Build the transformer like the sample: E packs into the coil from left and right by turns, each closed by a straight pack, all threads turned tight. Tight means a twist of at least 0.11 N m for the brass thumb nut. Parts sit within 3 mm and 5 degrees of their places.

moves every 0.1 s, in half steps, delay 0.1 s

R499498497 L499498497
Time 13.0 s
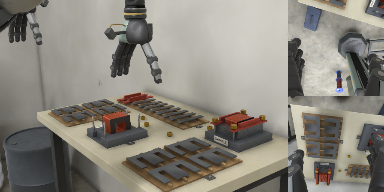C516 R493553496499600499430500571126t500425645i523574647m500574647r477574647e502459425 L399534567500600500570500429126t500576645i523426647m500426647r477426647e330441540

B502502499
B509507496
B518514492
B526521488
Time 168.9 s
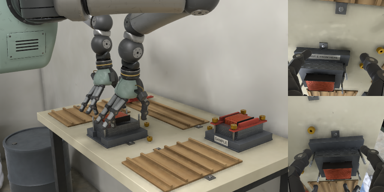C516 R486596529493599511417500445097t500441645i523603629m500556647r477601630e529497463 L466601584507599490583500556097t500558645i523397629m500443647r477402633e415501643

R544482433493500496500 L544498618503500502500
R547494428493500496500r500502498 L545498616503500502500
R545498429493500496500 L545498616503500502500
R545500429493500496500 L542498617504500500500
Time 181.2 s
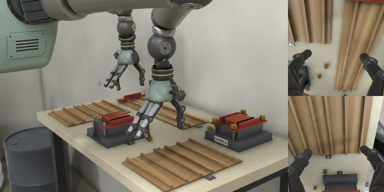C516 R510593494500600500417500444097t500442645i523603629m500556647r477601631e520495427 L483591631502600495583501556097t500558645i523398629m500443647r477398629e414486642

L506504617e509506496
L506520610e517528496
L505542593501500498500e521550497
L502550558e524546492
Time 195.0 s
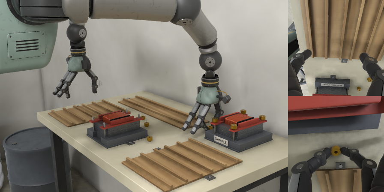C516 R554615556500600500417500444015t500482644i523598633m500515646r477598633e522508498 L434592607500600500583500555097t500558645i523399631m500443647r477399630e384491651

Ri500495504r500494504
Rt500514494i500496503r500494504
Rr500493504
Ri500498501r500493504
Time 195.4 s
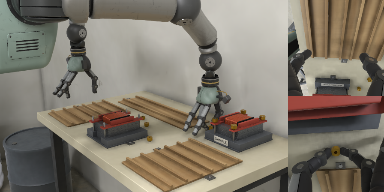C516 R554615556500600500417500444013t500484644i523591638m500514646r477592638e522508498 L434592607500600500583500555097t500558645i523399631m500443647r477399630e384491651

Rt500513495i500498501m500480491r500493504
Ri500503498r500508494
Ri500505496r500509494
Ri500505496
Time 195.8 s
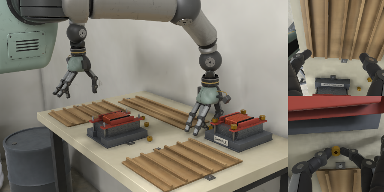C516 R554615556500600500417500444013t500484644i523592638m500514646r477590638e522508498 L434592607500600500583500555097t500558645i523399631m500443647r477399630e384491651

Ri500503498r500508494
Ri500503498r500507495
Rr500506495
Ri500503498r500504497
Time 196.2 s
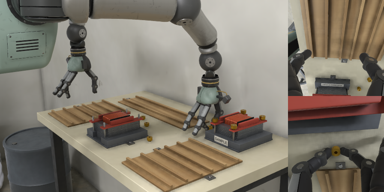C516 R554615556500600500417500444013t500484644i523593637m500514646r477600631e522508498 L434592607500600500583500555097t500558645i523399631m500443647r477399630e384491651

hold
hold
hold
R498476496
R496450495500498500500
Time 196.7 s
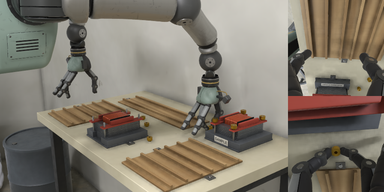C516 R554613556500600500417500444013t500484644i523594636m500514646r477603629e523507497 L434592607500600500583500555097t500558645i523399631m500443647r477399630e384491651

R490420496500494500500
R480404494500484500500
R457406494500456500500e507428474
R433426491500430500500
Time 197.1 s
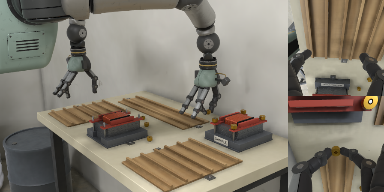C516 R550595556500600500427501432013t500484644i523594636m500514646r477603629e525494491 L434592607500600500583500555097t500558645i523399631m500443647r477399630e384491651

R416456490498412499500
R410482489497404501500
R410496489497404501500
R410500489500402500500
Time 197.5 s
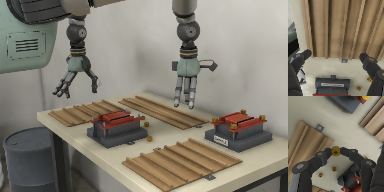C516 R531589554501600500487500401013t500484644i523594636m500514646r477603629e525485487 L434592607500600500583500555097t500558645i523399631m500443647r477399630e384491651

R409500490500402500500
R410500489500402500500e490474515
R409498490499402502500
R410498489497404501500
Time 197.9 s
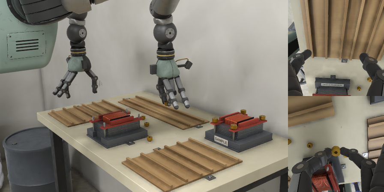C516 R512589553500600500558500418013t500484644i523594636m500514646r477603629e523479489 L434592607500600500583500555097t500558645i523399631m500443647r477399630e384491651

R412500490500404500500
R418500491500410500500
R435500490500430500500
R456500491500452500500
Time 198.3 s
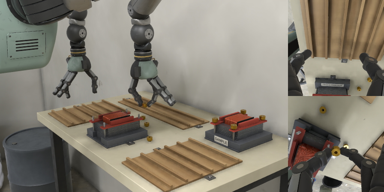C516 R495590551501600500595499470013t500484644i523594636m500514646r477603629e521476495 L434592607500600500583500555097t500558645i523399631m500443647r477399630e384491651

R477498495499476502500
hold
R499498497502500501500
hold
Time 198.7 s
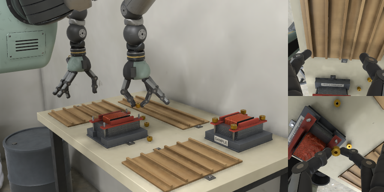C516 R492590551500600500598500481013t500484644i523594636m500514646r477603629e520476496 L434592607500600500583500555097t500558645i523399631m500443647r477399630e384491651

R499498497500500500500
R499498497
R499500497
R501510498
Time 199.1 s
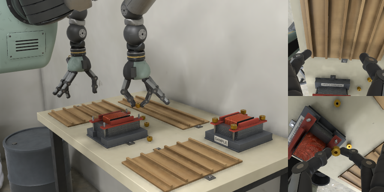C516 R492590551500600500598500481013t500484644i523594636m500514646r477603629e520476496 L434592607500600500583500555097t500558645i523399631m500443647r477399630e384491651

R502520501
R502522501
R502520501
R500514500
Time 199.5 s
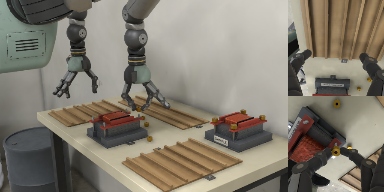C516 R493594552500600500598500481013t500484644i523594636m500514646r477603629e520479498 L434592607500600500583500555097t500558645i523399631m500443647r477399630e384491651

R499510497
R498510496
R499510497
hold
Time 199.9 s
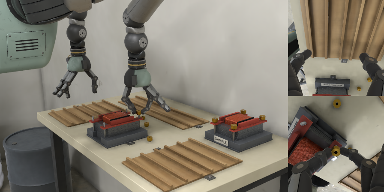C516 R492597552500600500598500481013t500484644i523594636m500514646r477603629e520481498 L434592607500600500583500555097t500558645i523399631m500443647r477399630e384491651

R499500497
hold
hold
R499504497
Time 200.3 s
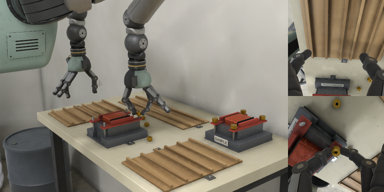C516 R493597552500600500598500481013t500484644i523594636m500514646r477603629e520481498 L434592607500600500583500555097t500558645i523399631m500443647r477399630e384491651

R499506497500506500500e498504506
R499504497500536500500e501508503
R499500497500566500500
R499500497502580501500
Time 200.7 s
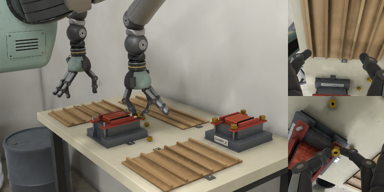C516 R492598552500600499590500457013t500483644i523594636m500514646r477603629e521483498 L434592607500600500583500555097t500558645i523399631m500443647r477399630e384491651

R499500497502584501500
R499498497500584500500
R499498497500584500500
R501500498500584500500e506516494
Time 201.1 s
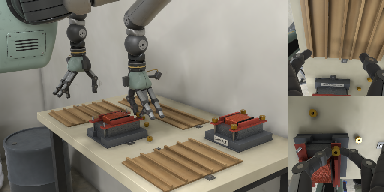C516 R492598551500600500548500412013t500483644i523594636m500514646r477603629e523487496 L434592607500600500583500555097t500558645i523399631m500443647r477399630e384490651

R501498498502584501500
R501498498502584501500
R499500497500578500500
R498498499500548500500
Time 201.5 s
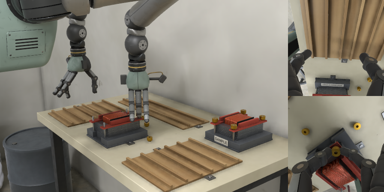C516 R493598551500600500488500401013t500483644i523594636m500514646r477603629e524491495 L434592607500600500583500555097t500558645i523399631m500443647r477399630e384490651

R498498499
hold
hold
R501498498500500500500t500507498m500490496r500501499
Rt500501500i500501500m500499500r500499500
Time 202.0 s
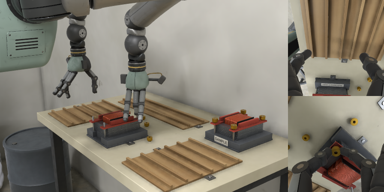C516 R492598551500600499481499402013t500483644i523594636m500515646r477603629e524492495 L434592607500600500583500555097t500558645i523399631m500443647r477399630e384490651

Rt500499500m500501500r500499500
R499498497
R499490497t500499500i500500501
R498480496t500498500i500498502m500500499r500504496
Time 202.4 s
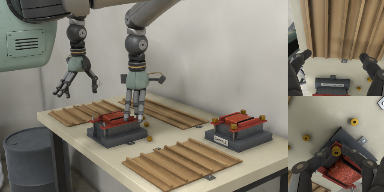C516 R493597551500600499481499402017t500482645i523595636m500517646r477598633e524491494 L434592607500600500583500555097t500558645i523399631m500443647r477399630e384490651

R498474496t500497500i500499501m500502500
R498476496500492500500i500501499m500503500
R499486497501456498500t500497500i500505496r500504496e496478502
R499494497501418498500m500502500e495478504
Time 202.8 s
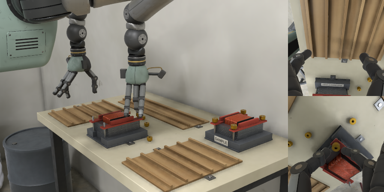C516 R492593551500600500494500400022t500479645i523594636m500519646r477598633e524487494 L434592607500600500583500555097t500558645i523399631m500443647r477399630e384490651

R499498497500398500500m500502500r500503498
R499500497500402500500t500499500i500504496
R499500497500440500500i500504496r500504496
R499498497500478500500r500503497
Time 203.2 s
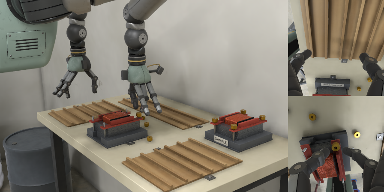C516 R492593551500600500554500416025t500478645i523597634m500521646r477600631e523484495 L434592607500600500583500555097t500558645i523399631m500443647r477399630e384490651

R499498497i500503498
hold
Rt500508500i500506494m500490500
Rt500511500i500504496m500491501
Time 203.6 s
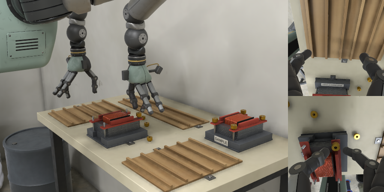C516 R493593551500600500556500417022t500479645i523600632m500519646r477602629e523484495 L434592607500600500583500555097t500558645i523399631m500443647r477399630e384490651

Rm500491501
Rm500493500
hold
hold
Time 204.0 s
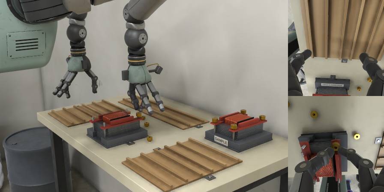C516 R492593551500600500556500417003t500488645i523602629m500509647r477602629e523484495 L434592607500600500583500555097t500558645i523399631m500443647r477399630e384490651

hold
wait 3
R499498497500458500500e493486507
R498498496500416500500
R498498496501400498500 L499498497
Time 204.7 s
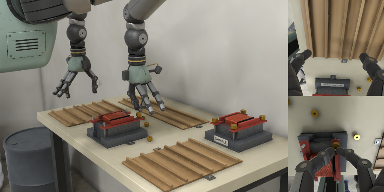C516 R493593551500600500572500431002t500489645i523602629m500508647r477602629e522481496 L434592607500600500583500555097t500558645i523399631m500443647r477399630e384491651

R499498497501400498500
R499500497498398499500
R499500497498398499500e488476516
R499498497500398500500
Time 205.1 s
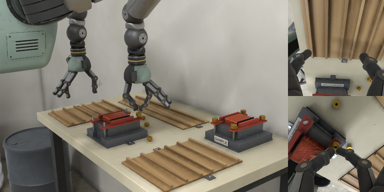C516 R492593551500600499600500499002t500489645i523602629m500508647r477602629e520477498 L434592607500600500583500555097t500558645i523399631m500443647r477399630e384491651

R498500499500404500500
R498510496500440500500
R499516497500488500500
R499512497502546501500
